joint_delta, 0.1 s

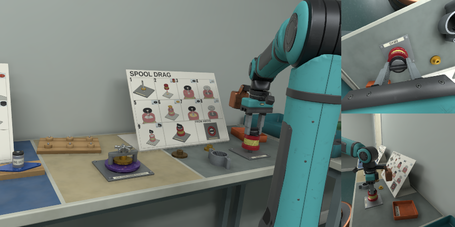R joints 30 -4 109 0 74 -30, 532 -278 89, 0 0 -100, 0 100 0, 43. Camera -346 477 376, 88 -42 -22, -41 -91 10

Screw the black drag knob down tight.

R499502497500503846490
